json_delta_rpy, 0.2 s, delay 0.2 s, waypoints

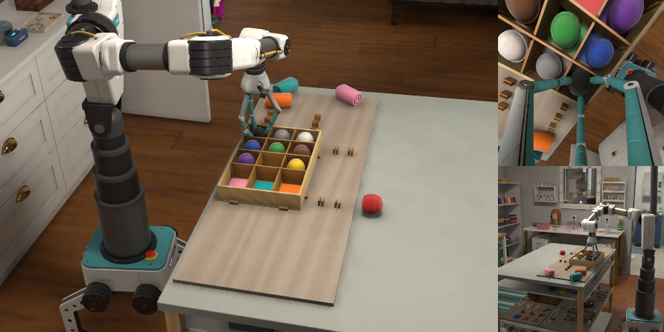R 468 9 65, 0 0 -100, -99 14 0, 43, tips 0 -29 199, 24 14 199, -24 14 199. Base. Camera 668 -1788 1158, -11 82 -56, 99 10 -4

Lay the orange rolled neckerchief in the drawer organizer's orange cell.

{"arm": {"position": {"x": 6.5, "y": 29.1, "z": 36.5}, "rotation": {"roll": -0.4, "pitch": 0.0, "yaw": 12.9}, "thumb": {"thumb_x": 0.0, "thumb_y": -0.9, "thumb_z": 0.1}, "index": {"index_x": 0.3, "index_y": 0.2, "index_z": 0.2}, "middle": {"middle_x": -0.6, "middle_y": -0.1, "middle_z": 0.1}}}
